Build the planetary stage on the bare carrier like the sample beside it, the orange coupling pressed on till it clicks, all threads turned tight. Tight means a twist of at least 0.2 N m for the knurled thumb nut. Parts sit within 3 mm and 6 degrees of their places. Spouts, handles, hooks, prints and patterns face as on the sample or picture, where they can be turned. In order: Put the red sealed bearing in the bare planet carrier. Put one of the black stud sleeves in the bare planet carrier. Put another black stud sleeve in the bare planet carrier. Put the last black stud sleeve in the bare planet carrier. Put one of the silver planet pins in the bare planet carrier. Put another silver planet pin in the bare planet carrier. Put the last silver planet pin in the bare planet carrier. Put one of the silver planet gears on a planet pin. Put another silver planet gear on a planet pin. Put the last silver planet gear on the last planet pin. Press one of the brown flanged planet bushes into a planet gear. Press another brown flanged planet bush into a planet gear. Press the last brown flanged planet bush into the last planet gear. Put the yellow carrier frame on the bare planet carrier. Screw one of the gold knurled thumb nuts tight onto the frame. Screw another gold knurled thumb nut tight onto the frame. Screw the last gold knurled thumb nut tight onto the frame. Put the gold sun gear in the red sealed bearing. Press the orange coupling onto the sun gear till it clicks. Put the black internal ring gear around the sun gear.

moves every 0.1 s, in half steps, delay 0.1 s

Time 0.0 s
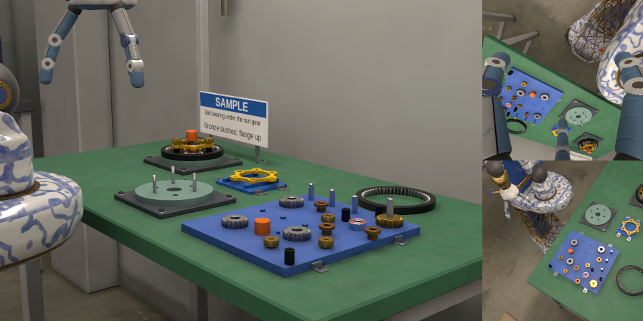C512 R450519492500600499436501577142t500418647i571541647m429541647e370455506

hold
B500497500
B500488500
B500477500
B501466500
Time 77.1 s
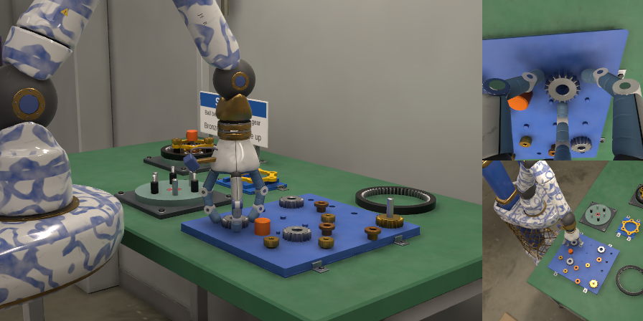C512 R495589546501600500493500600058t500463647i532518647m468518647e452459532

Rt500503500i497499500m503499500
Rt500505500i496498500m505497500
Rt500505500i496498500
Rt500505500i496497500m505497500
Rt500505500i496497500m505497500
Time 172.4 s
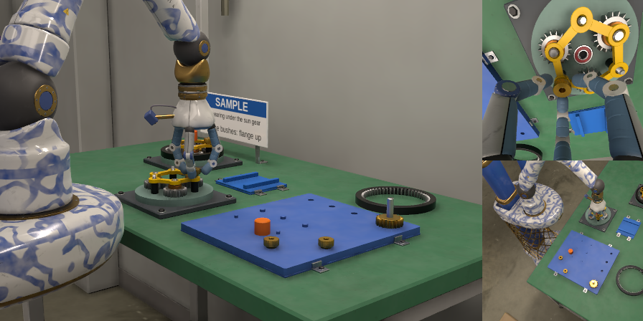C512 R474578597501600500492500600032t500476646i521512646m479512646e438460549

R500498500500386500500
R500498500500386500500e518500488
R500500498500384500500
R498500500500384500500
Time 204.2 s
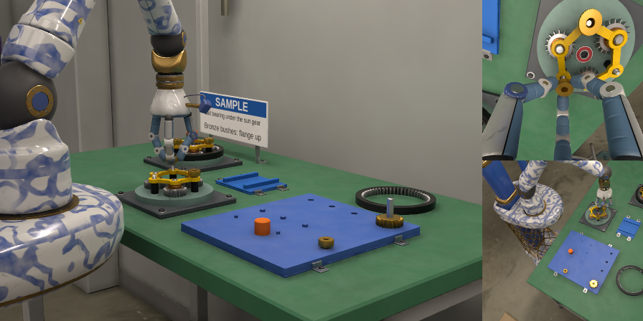C512 R461575614501600500415501447021t500484646i517511646m484510646e444463551

R500508500500466500500
R500508500500466500500
R500506500500466500500
R498506500500468500500
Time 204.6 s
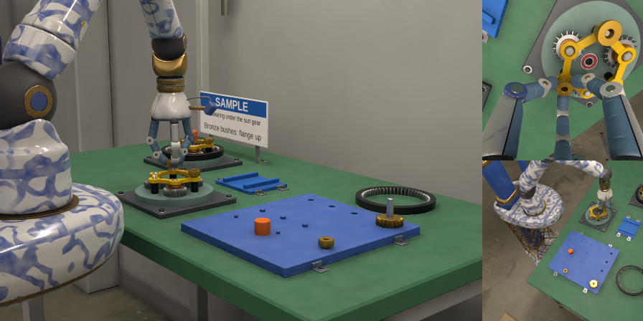C512 R461577614501600500429501430021t500484646i518511646m484510646e446464551

R500500500500510500500t500510495i485491492m513494494
R500498500m513496494
hold
hold
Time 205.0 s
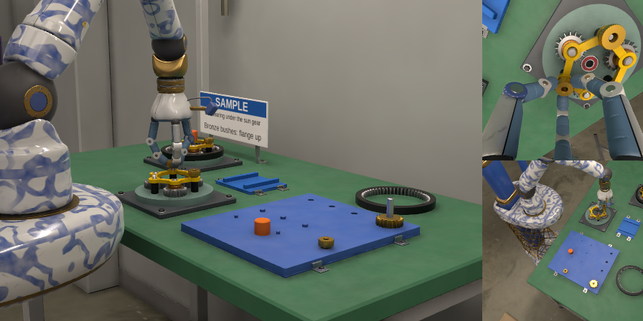C512 R461577614501600500430501428020t500484646i518510646m484510645e446464551

hold
hold
R500500500500520500500t500512495i483491491m514493494
R498500498500546500500t500513494i481490490m515492493
R498500498500576500500
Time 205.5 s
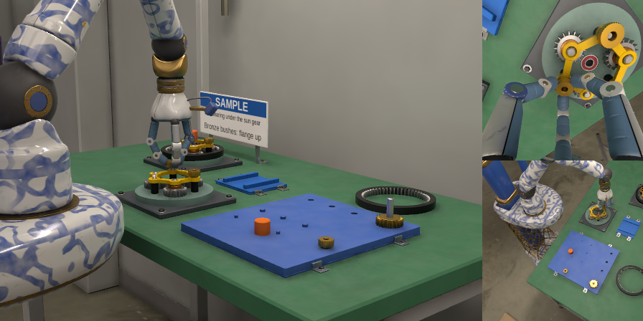C512 R461577614501600500424501436020t500484646i518510646m485510645e445464551

R499500496500600500500t501511495i484493492m511493495
R499500496500614500500t501513494i481492490m513493493
R498500498500616500500t501515493i480491489m515492492
R496500498500616500500t501516492i479490488m518491490
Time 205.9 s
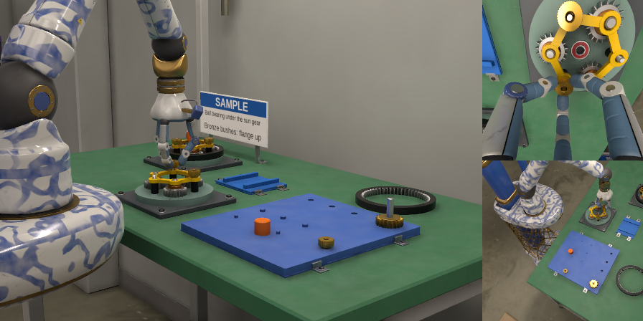C512 R462577613501600500400501501020t500484647i517510646m485509646e440463553

R496500500502618500500t501516492
R496500500502618500500t501516492
R496500500500616500500t501516492e466500516
R498500502500616502500
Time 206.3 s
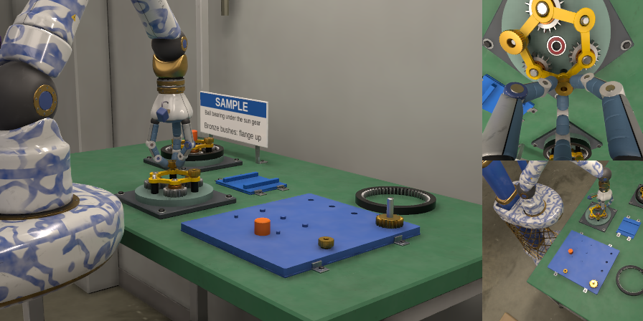C512 R462577613502600501426501568020t500484647i517510646m485509646e436463555

R498500502502616502500
R498500502502618500500
R498500504500618500500
R498500504500616500500
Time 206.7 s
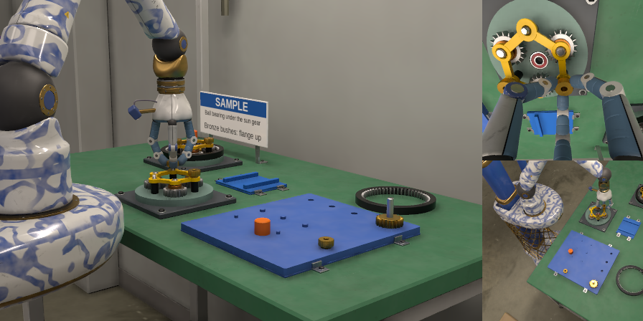C512 R461577613501600500500500600020t500484647i517510646m485509646e430463558

R500500504502616500500
R500500504502618500500e466506518
R501500504502618500500
R501500504502616500500
